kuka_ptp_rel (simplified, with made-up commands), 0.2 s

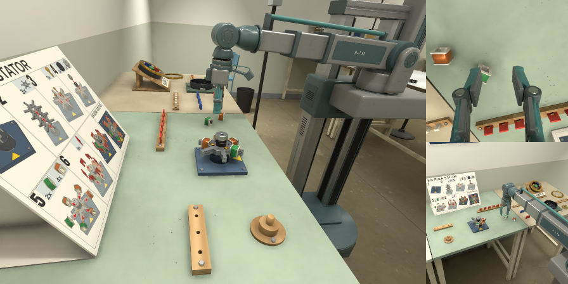R joints 83 93 99 99 0 -93 23, 127 -654 933, 1 0 -100, 96 -29 1, 40. Torso joints 636. Camera 885 -799 1204, -87 16 -47, 14 99 7

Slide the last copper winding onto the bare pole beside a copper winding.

PTP_REL {A1 3.31, A2 -0.67, A3 -6.4, A4 -6.4, A5 0.20, A6 0.17, A7 -6.37}
